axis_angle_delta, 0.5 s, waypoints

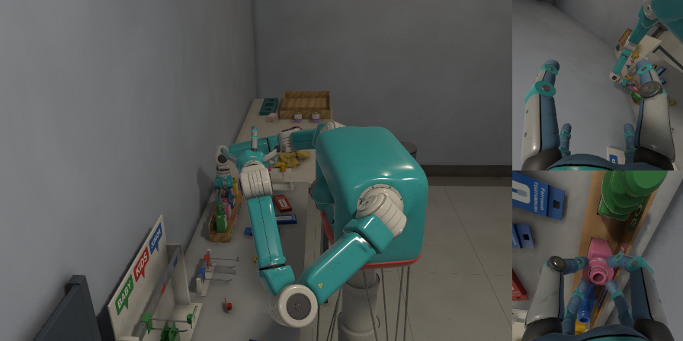R 453 -560 938, 2 -1 -100, 76 -65 2, 38, tips 0 -25 122, 26 0 122, 0 26 123, -26 0 123. L 348 69 1420, 3 -100 -7, -97 -1 -22, 126, tips 0 73 123, 73 0 123, 0 -73 123, -73 0 123. Base. Camera 374 1304 1956, -3 -90 -43, -100 6 -5

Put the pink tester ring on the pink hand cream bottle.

right position: -0.1 0.1 -0.1; gripper: 4.3; thumb: 0.0 -0.3 0.0; index: 0.3 0.0 0.0; middle: 0.0 0.3 0.0; ring: -0.3 0.0 0.0
base: 0.0 0.0 0.0
